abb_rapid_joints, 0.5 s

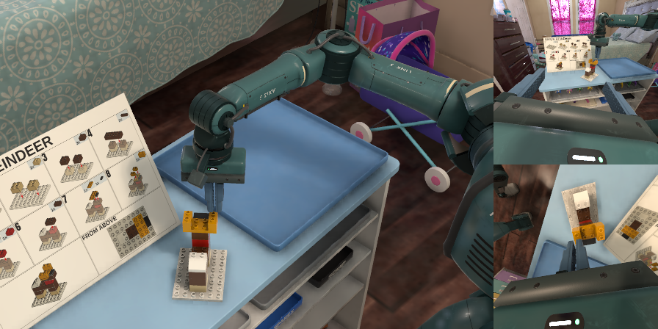R joints 98 33 -93 79 -84 92 -41, 539 -173 163, -1 0 -100, 100 -3 -1, 4. L joints -34 50 48 131 129 -51 113, 361 292 266, 63 -78 -7, -77 -59 -24, 110. Torso joints 249. Base. Camera 482 741 1039, 0 -76 -65, -100 -1 2
T_ROB_R: MoveAbsJ [97.5,32.5,-93.2,79.3,-83.5,92.1,-41.5], vmax, fine, tool0;
T_ROB_R: g_MoveTo 3.9;
T_ROB_L: MoveAbsJ [-34.0,50.0,48.3,130.5,129.2,-50.6,113.2], vmax, fine, tool0;
T_ROB_L: g_MoveTo 110.0;
Set_torso [248.5];
Set_base [0.0,0.0,0.0];

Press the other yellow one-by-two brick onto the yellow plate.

T_ROB_R: MoveAbsJ [104.3,40.0,-89.1,94.1,-78.1,99.0,-33.0], vmax, fine, tool0;
T_ROB_R: g_MoveTo 66.4;
T_ROB_L: MoveAbsJ [-34.0,50.1,48.2,130.5,129.2,-50.6,113.1], vmax, fine, tool0;
Set_base [0.1,0.0,0.0];
